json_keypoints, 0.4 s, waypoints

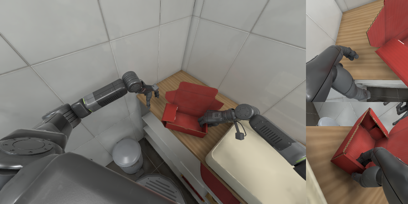R 485 -125 835, 16 0 -99, -8 100 -1, 5, tips 16 46 123, 23 66 124, 7 66 124, -10 44 56, -22 42 51. L 482 201 909, -9 -21 -97, -99 8 8, 88, tips 16 4 124, 24 -97 125, 7 -102 125, -10 -41 66, -22 -39 60. Base. Head 22 50. Camera 64 30 1448, 59 24 -77, 38 -93 0
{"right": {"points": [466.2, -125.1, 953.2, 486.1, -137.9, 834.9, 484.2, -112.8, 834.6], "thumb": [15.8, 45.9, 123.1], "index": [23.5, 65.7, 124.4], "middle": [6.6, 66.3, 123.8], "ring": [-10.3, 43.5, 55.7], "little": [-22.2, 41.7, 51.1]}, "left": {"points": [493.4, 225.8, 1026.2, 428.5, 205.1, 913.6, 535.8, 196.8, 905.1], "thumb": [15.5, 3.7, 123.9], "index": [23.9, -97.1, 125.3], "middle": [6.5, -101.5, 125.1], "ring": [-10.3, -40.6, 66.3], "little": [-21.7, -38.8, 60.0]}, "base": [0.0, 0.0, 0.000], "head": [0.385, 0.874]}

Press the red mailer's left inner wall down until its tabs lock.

{"right": {"points": [465.8, -125.3, 944.7, 483.4, -136.8, 826.2, 481.9, -116.5, 825.7], "thumb": [17.0, 59.7, 117.2], "index": [22.9, 60.7, 123.2], "middle": [6.5, 63.1, 122.7], "ring": [-10.4, 43.1, 56.7], "little": [-21.7, 41.7, 51.2]}, "left": {"points": [470.9, 212.9, 1034.2, 438.4, 204.7, 912.8, 507.8, 172.8, 920.6], "thumb": [15.4, -12.6, 124.1], "index": [23.9, -83.8, 125.4], "middle": [6.5, -81.2, 125.1], "ring": [-10.4, -40.7, 66.2], "little": [-21.7, -39.2, 60.2]}, "head": [0.387, 0.874]}
